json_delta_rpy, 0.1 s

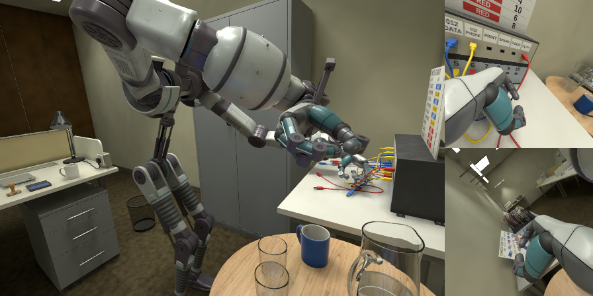R 737 -597 1156, 66 -67 -35, -71 -70 0, 7, tips 24 39 133, 26 78 135, 9 54 93. L 834 109 843, -26 -73 -63, -94 34 0, 7, tips 25 -39 134, 26 -77 135, 9 -54 93. Base. Camera 702 -926 1251, -41 88 -24, 91 40 -7

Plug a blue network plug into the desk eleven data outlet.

{"left": {"position": {"x": 1.9, "y": -1.0, "z": -10.8}, "rotation": {"roll": 0.1, "pitch": 0.0, "yaw": -0.4}}}
